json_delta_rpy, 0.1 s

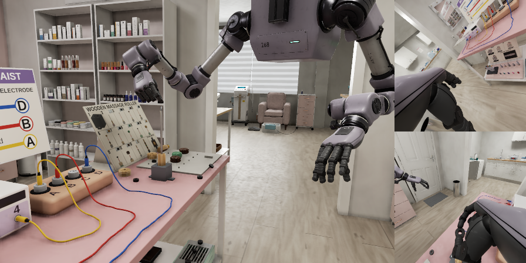R 421 -271 1052, -44 30 -85, 66 75 -8, 8, tips 16 29 108, 22 59 110, 5 45 63, -12 43 56, -28 41 51. L 293 316 897, 20 15 -97, -97 19 -17, 96, tips 15 12 123, 26 -105 124, 5 -106 125, -16 -106 122, -40 -102 103. Base. Camera 1018 603 1141, -65 -74 -18, -75 66 1

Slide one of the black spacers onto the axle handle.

{"right": {"position": {"x": -0.1, "y": -0.1, "z": -0.6}, "grip": 0.00}}
